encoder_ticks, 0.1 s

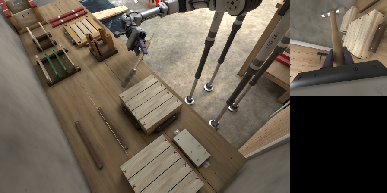R joints 99 66 -88 101 -35 76 -24, 640 -152 171, 27 95 -16, 48 -28 -83, 29. Torso joints 652. Base. Camera 932 329 686, -27 -47 -84, -81 59 -7
3179,2793,1045,3195,1648,2913,1779,29,652,0,0,2048

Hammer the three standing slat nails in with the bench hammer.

3191,2776,1033,3191,1695,2898,1838,0,652,0,0,2048
